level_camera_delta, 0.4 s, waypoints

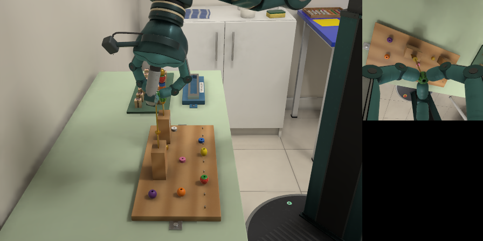R -59 307 632, -17 97 17, 17 -14 97, 12, tips 0 -14 136, 13 8 135, -12 7 136. Base. Camera 504, -1 49 87, 100 3 0

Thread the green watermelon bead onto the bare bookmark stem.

R500510500500500500488t500503498i496497498m505497497 B500500500
